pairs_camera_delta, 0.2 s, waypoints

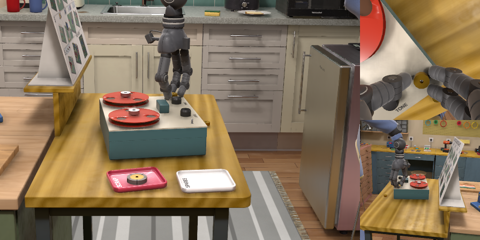R -21 -83 1685, -2 96 29, 51 -24 83, 23, tips 0 -24 177, 15 22 178, -15 22 178. Base. Camera 512, 2 -96 -29

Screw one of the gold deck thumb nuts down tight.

position x=+3 y=+0 z=+0 rotation rx=+0.8 ry=-43.6 rz=-13.3 grip=+1 thumb thumb_x=+0 thumb_y=+0 thumb_z=+0 index index_x=+0 index_y=+0 index_z=+0 middle middle_x=+0 middle_y=-1 middle_z=+0 | base forward=+0 left=+0 turn_left=+0.0
